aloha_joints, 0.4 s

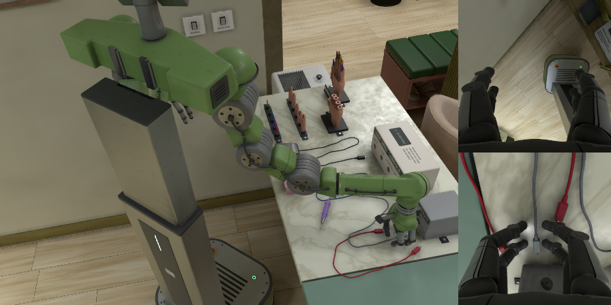R joints 65 14 29 51 141 116 27, 286 -639 15, -2 1 -100, 65 76 0, 23, tips 18 -19 147, 18 20 147, -18 20 146, -18 -20 146. L joints 34 -40 67 84 57 -143 113, 328 361 103, 0 0 -100, 0 -100 0, 126, tips 18 74 147, 18 -74 147, -18 -74 147, -18 74 147. Torso joints 756. Base. Camera -593 -778 1227, 52 49 -70, 60 -79 -11
[0.586, -0.706, 1.171, 1.464, 0.987, -2.504, 1.971, 1.00, 0.018, 0.074, 0.147, 0.018, -0.074, 0.147, -0.018, -0.074, 0.147, -0.018, 0.074, 0.147, 1.130, 0.251, 0.504, 0.886, 2.453, 2.033, 0.469, 0.18, 0.018, -0.019, 0.147, 0.018, 0.020, 0.147, -0.018, 0.020, 0.146, -0.018, -0.020, 0.146, 0.756, 0.000, 0.000, 0.000]

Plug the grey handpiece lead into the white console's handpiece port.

[0.586, -0.707, 1.172, 1.464, 0.987, -2.504, 1.972, 1.00, 0.018, 0.074, 0.147, 0.018, -0.074, 0.147, -0.018, -0.074, 0.147, -0.018, 0.074, 0.147, 1.130, 0.252, 0.501, 0.884, 2.452, 2.031, 0.469, 0.06, 0.018, -0.011, 0.147, 0.018, 0.012, 0.147, -0.018, 0.012, 0.146, -0.018, -0.012, 0.146, 0.756, 0.000, 0.000, 0.000]
